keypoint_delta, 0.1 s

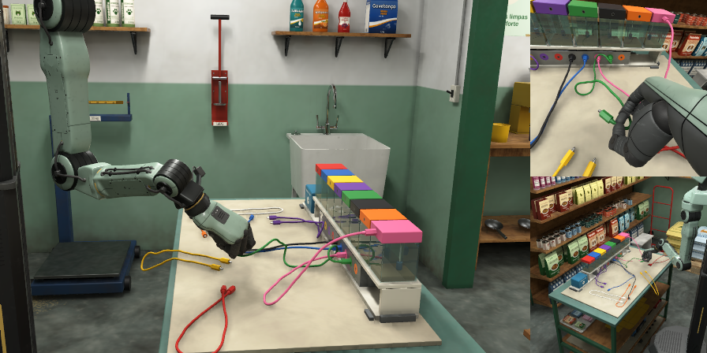R -69 508 1253, 7 89 45, 93 10 -34, 0, tips 24 48 128, 25 65 131, 8 54 76, -13 52 67. Base. Camera 595, 0 24 97, 100 -2 0

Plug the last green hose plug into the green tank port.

R547478521494501496492504492t503525483i506475481m500500499r500500500 B500500500
